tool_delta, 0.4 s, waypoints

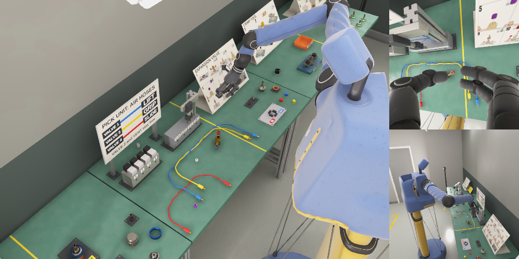R 154 1458 1699, -36 93 -3, 67 28 69, 23, tips 0 -24 159, 15 22 160, -15 22 160. Camera 1699, 0 71 70, 100 0 0

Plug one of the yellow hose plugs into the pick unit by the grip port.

R384525601477449500500t500500500i500500500m500500500
